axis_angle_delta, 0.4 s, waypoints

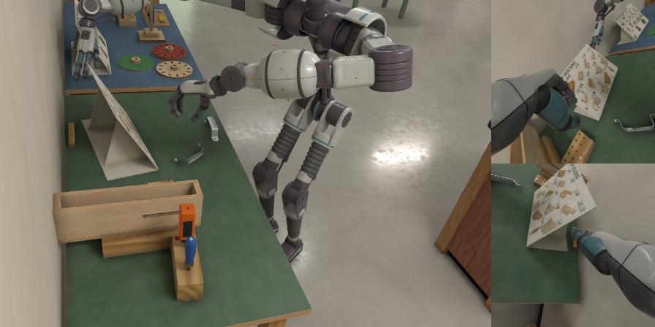R 668 -692 962, -3 -5 -100, 73 68 -6, 35, tips 73 128 91, 38 178 120, 6 189 125. L 686 -26 1080, 11 -19 -98, -47 85 -22, 31, tips 21 -32 153, 30 -84 155, 6 -83 154. Base. Camera 1559 976 1888, -62 -51 -60, -70 70 13

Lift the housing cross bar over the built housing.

right position: 2.8 3.0 -10.1; rotation: 0.66 -0.67 -0.35 3.5; thumb: 0.0 0.0 0.0; index: 0.0 -0.1 0.0; middle: 0.0 0.0 0.1
left position: 0.0 0.0 0.0; gripper: 3.1; thumb: 0.0 0.0 0.0; index: 0.0 -0.1 0.0; middle: 0.0 0.0 0.0
base: 0.0 0.0 0.0
